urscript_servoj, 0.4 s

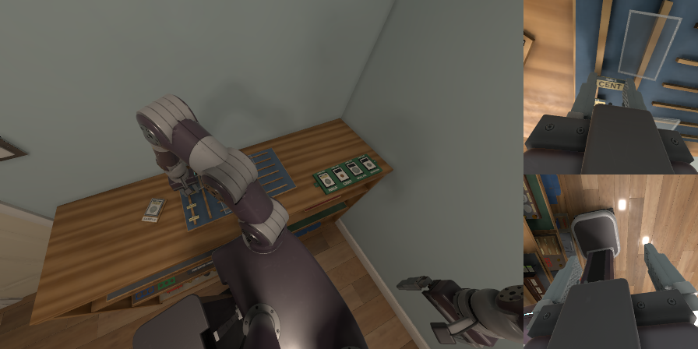R joints -3 -11 24 126 0 41 3, 302 -174 193, 0 0 -100, 0 -100 0, 94. L joints 114 33 19 101 0 26 -31, -100 540 48, 0 0 -100, 99 -12 0, 40. Torso joints 733. Base. Head 59 56. Camera -25 63 736, 29 47 -83, 85 -52 0
servoj([-0.0554, -0.1840, 0.4165, 2.2019, -0.0004, 0.7076, 0.0558]) # right
rq_move(0) # right
servoj([1.9982, 0.5764, 0.3354, 1.7709, -0.0010, 0.4565, -0.5484]) # left
rq_move(148) # left
set_torso([0.733])
set_base([0.000, 0.000, 0.0000])
set_head([1.0245, 0.9834])

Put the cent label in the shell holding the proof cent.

servoj([1.7799, 0.4189, 0.4221, 1.9852, 0.0035, 0.3159, -0.3347]) # left
rq_move(153) # left
set_base([0.000, 0.000, 0.0002])
set_head([1.0225, 0.9834])
